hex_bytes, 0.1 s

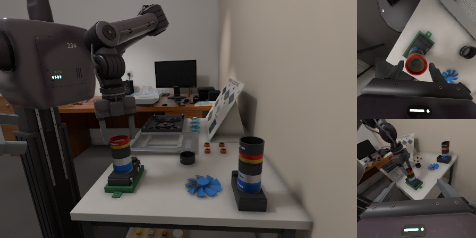R -310 111 349, 65 35 67, 64 22 -74, 110. L -188 210 567, 1 100 0, 90 -1 44, 68. Base. Camera 1166, -1 27 96, 100 4 0

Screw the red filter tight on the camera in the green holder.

8008008008008008000007FE7FA7FC800800800873800800800
